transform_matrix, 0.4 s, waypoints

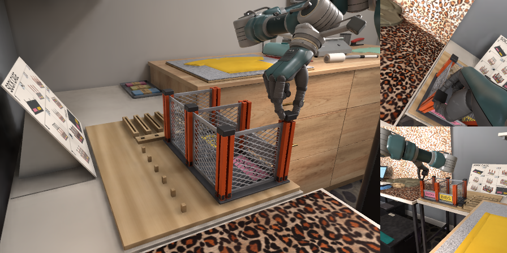R 524 -4 191, 0 14 -99, 100 -10 -2, 11, tips 18 29 124, 17 65 125, 7 45 62, -10 43 56, -22 41 51. Base. Camera 1011 380 401, -48 -79 -39, -85 52 -1
matrix: 0.097 0.995 -0.004 0.524 0.986 -0.095 0.138 -0.004 0.137 -0.018 -0.990 0.191; gripper: 0.011; thumb: 0.018 0.029 0.124; index: 0.017 0.065 0.125; middle: 0.007 0.045 0.062; ring: -0.010 0.043 0.056; little: -0.022 0.041 0.051
base: 0.000 0.000 0.000

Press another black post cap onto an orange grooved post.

matrix: 0.097 0.995 -0.004 0.523 0.986 -0.096 0.139 -0.004 0.138 -0.017 -0.990 0.180; gripper: 0.000; thumb: 0.021 0.060 0.111; index: 0.020 0.035 0.111; middle: 0.007 0.045 0.063; ring: -0.011 0.042 0.057; little: -0.021 0.041 0.052
